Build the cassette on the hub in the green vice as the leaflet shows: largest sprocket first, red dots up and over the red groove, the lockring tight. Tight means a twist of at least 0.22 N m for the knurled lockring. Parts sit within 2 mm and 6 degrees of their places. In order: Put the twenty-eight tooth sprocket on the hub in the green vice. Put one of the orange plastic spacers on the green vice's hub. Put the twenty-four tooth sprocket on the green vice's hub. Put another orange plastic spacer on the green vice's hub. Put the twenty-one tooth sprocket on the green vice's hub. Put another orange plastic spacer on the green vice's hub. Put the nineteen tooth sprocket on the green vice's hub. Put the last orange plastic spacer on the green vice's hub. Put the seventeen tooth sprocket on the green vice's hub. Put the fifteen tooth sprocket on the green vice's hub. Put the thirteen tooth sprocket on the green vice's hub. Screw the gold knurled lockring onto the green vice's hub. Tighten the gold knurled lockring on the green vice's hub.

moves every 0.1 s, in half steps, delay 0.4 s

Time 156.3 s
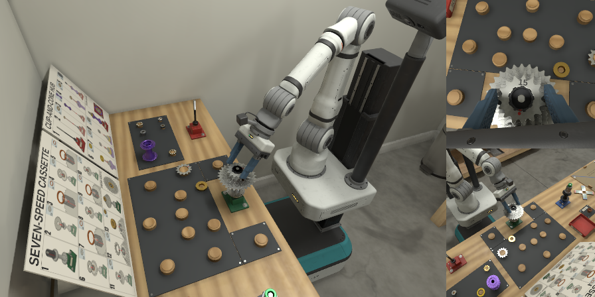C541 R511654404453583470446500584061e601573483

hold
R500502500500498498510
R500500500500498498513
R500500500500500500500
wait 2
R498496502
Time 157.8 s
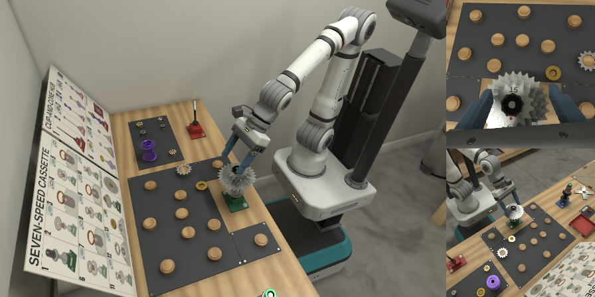C541 R504649409451583475455500589074e600573480

R419554555502530502500
R425556550500530502500
R436556545500526500500
R449552536502524500500
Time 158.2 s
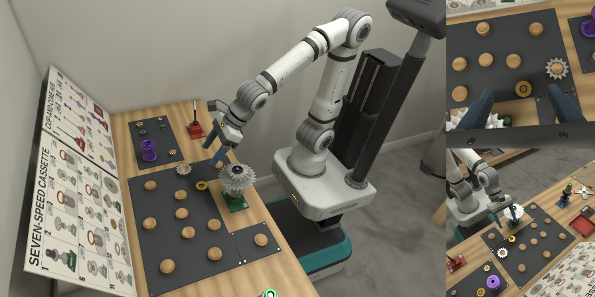C541 R486656421446583486475501597071e590572472

R464546527502520502500
R475540516500514502500
R487530511500508502500
R494520505500504500500
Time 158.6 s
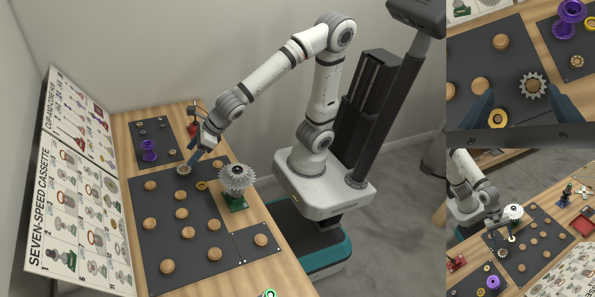C541 R471668431445583497495500600071e576573466

R500510502500502500500
R500504500
hold
hold
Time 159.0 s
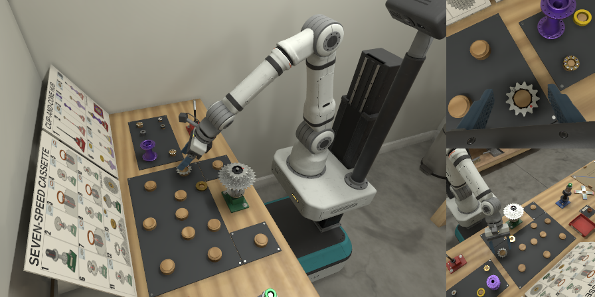C541 R466675435444583502504500600071e570575464

R500512500
R498524498
R498530498
R500526498
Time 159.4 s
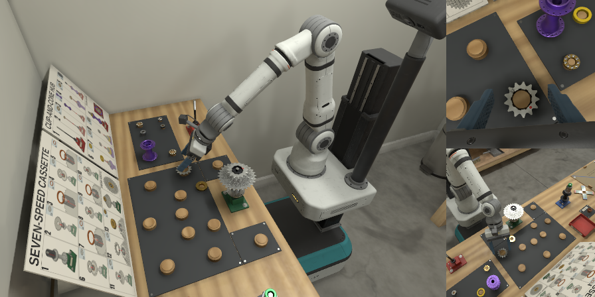C541 R466676435444583502504500600071e570575464

R502522500
R500518500
R498512500
R500506502
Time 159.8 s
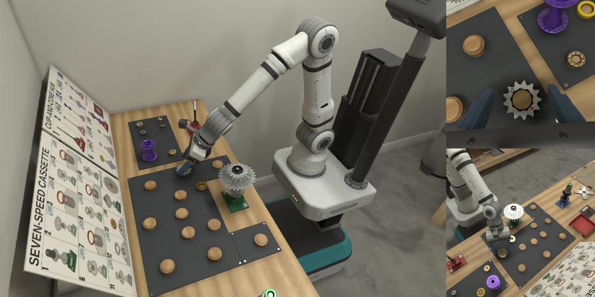C541 R466681434444583502504500600071e567576462

hold
R500500500
R500500500500500500473
R500500500
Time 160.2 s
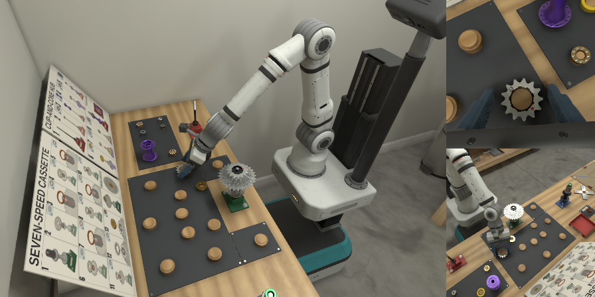C541 R466684434444583502504500600071e565576462

hold
hold
hold
hold
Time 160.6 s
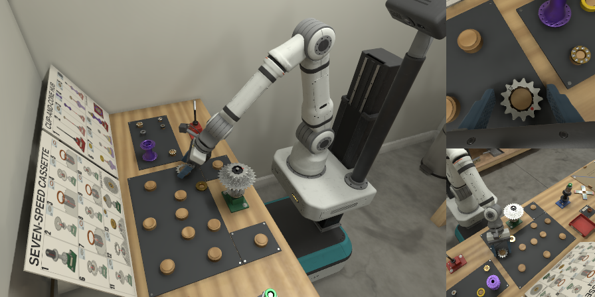C541 R466685434444583502504500600060e565576462

R500498500
R500494500
R502486500
R506466497500504500500
R515444489500506500500
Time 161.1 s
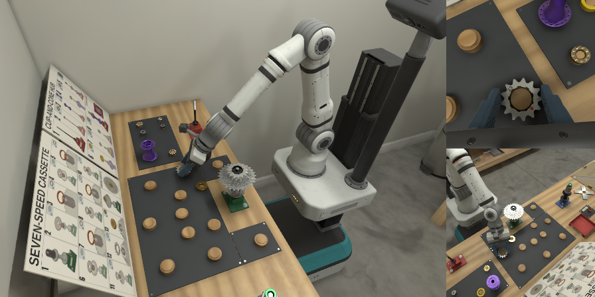C541 R466684434444583502504500600053e565576462

R534426479500510500500
R551420468500514500500
R566422459500516500500
R572428454500518500500
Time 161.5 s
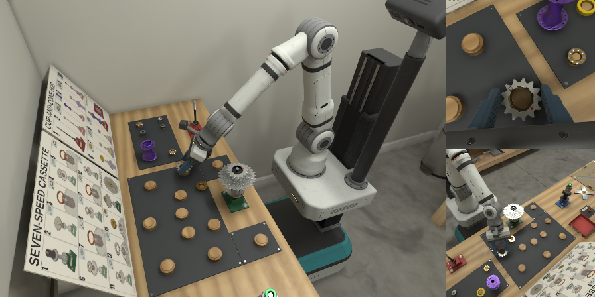C541 R467678433444583504507500600053e569575463

R579436451500518500500
R581442447500518498500
R583448445500516498500
R583456447500516498500
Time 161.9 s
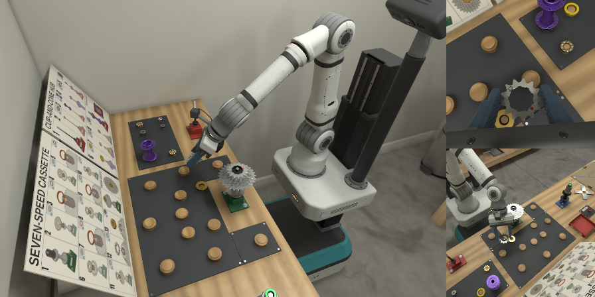C541 R480662426444583510518500598053e582573467

R579468451500514500500
R568482456500514500500
R555494463500512498500
R543506472500508498500
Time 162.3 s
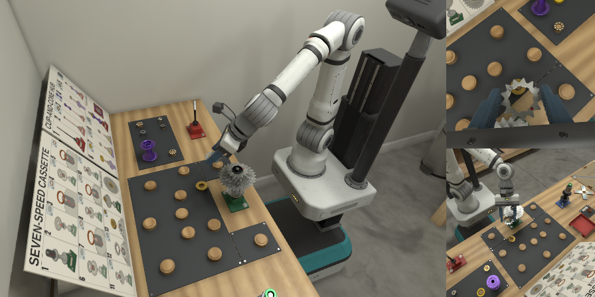C541 R499649413446583517531500595053e589572470

R528514482
R513516491500502500500
R504510496
R500504498
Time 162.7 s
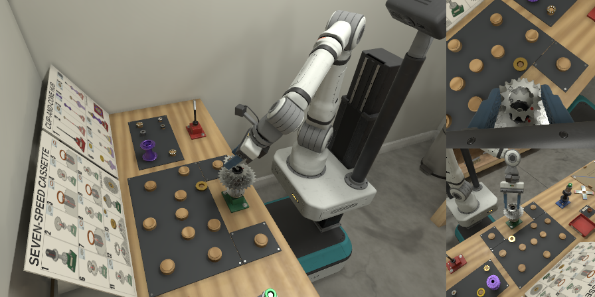C541 R509648407448583521537500593053e589572469

R500500500
hold
hold
R500502500
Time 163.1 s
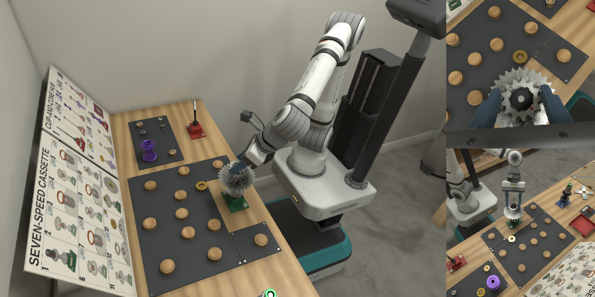C541 R511650405448583521538500592053e588572468

R498504500
R498506500
R500506500
R502504500
R500504500
R500504500
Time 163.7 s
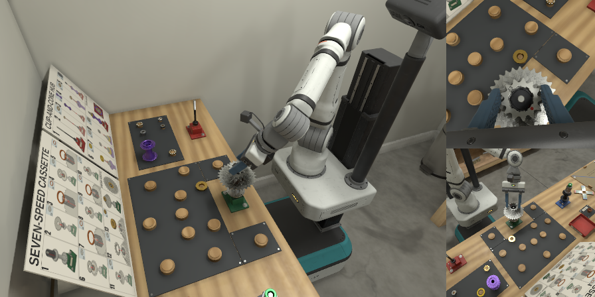C541 R511651405448583521538500592053e588572468

R500506500
R500506500
R500506500
R500504500
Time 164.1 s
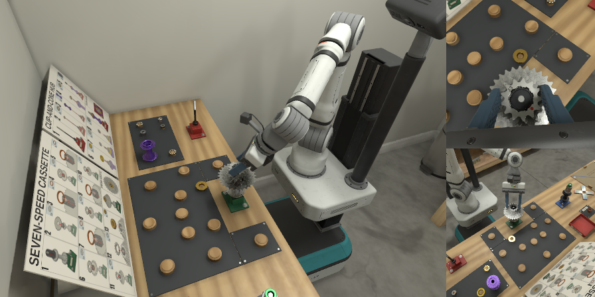C541 R511652405448583521538500592053e588572468

R500504500
hold
hold
R500502500500500500510
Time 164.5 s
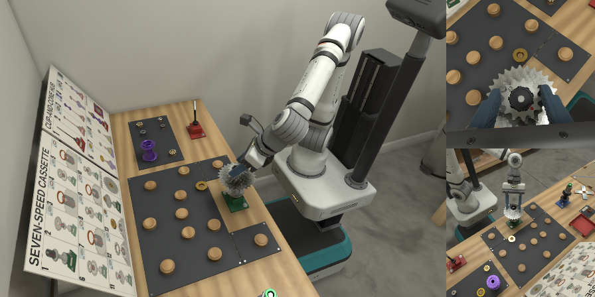C541 R511653405448583521538500592053e588572467

R500500500500500500513
hold
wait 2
R498498502500500498500
R488488505499500494500
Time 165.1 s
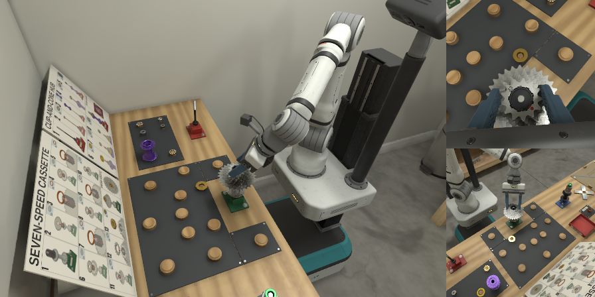C541 R511653405448583521538500592064e588572467

R473480512495502490500
R450494522490502481497
R433516528488502473500
R427540530487502467500
